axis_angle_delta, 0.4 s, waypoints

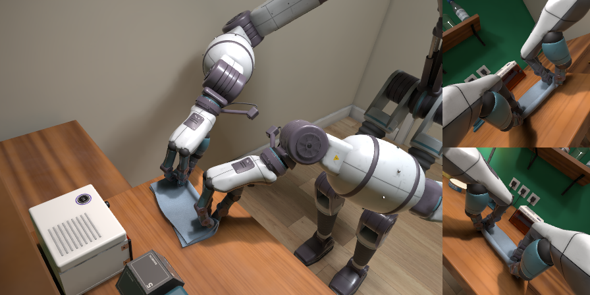R 735 -185 796, 21 -1 -98, 95 25 20, 1, tips 21 43 154, 30 64 155, 5 64 154. L 750 -47 797, 29 -4 -96, -89 35 -29, 0, tips 21 -45 154, 31 -65 156, 6 -64 155. Camera 1100 325 1377, -55 -57 -61, -77 63 9

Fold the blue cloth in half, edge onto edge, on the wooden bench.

right position: -0.7 0.0 -0.5; rotation: -0.02 0.87 -0.49 0.7; gripper: 1.5; thumb: 0.0 -0.6 -0.1; index: 0.0 1.4 0.0; middle: 0.0 1.4 0.0
left position: -0.6 0.1 -0.4; rotation: 0.64 0.77 -0.08 0.2; gripper: 1.5; thumb: 0.0 0.7 -0.1; index: -0.1 -1.4 0.0; middle: 0.0 -1.4 0.0
